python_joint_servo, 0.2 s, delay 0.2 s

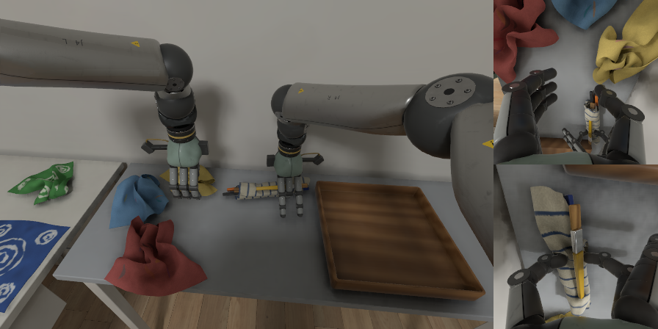R joints 106 1 -128 60 -64 31 -38, 651 -59 16, 0 0 -100, -99 -17 0, 21, tips 0 -21 129, 23 103 129, 0 18 131, -23 102 130. L joints 123 27 -126 96 -68 27 -24, 566 188 107, 0 0 -100, 100 2 0, 60, tips 0 40 145, 23 -37 147, 0 -38 146, -23 -38 147. Torso joints 616. Base. Camera 140 8 552, 75 7 -66, 9 -100 0
right.servo_j([1.843, 0.018, -2.227, 1.050, -1.118, 0.548, -0.672])
right.gripper.move(0.021)
right.move_thumb(0.000, -0.021, 0.129)
right.move_index(0.023, 0.103, 0.129)
right.move_middle(0.000, 0.018, 0.131)
right.move_ring(-0.023, 0.102, 0.130)
left.servo_j([2.145, 0.477, -2.191, 1.668, -1.194, 0.463, -0.427])
left.gripper.move(0.060)
left.move_thumb(0.000, 0.040, 0.145)
left.move_index(0.023, -0.037, 0.147)
left.move_middle(0.000, -0.038, 0.146)
left.move_ring(-0.023, -0.038, 0.147)
torso.move(0.616)
base.move(0.000, 0.000, 0.000)

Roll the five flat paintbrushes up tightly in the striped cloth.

right.servo_j([1.843, 0.021, -2.225, 1.059, -1.120, 0.546, -0.668])
right.gripper.move(0.009)
right.move_thumb(0.000, -0.016, 0.129)
right.move_middle(0.000, 0.010, 0.131)
right.move_ring(-0.023, 0.103, 0.129)
left.move_index(0.023, -0.038, 0.147)
